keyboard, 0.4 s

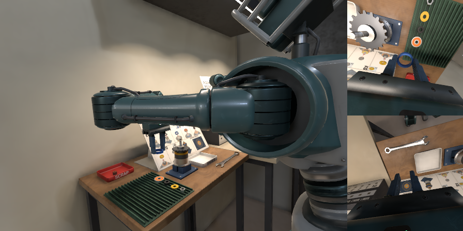R 223 157 899, 1 100 1, -69 1 -73, 26. L -77 226 703, 0 100 0, -68 1 -73, 41. Base. Camera 1227, -1 13 99, 100 6 0

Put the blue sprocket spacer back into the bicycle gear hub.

L> d59 r49 w21 x11
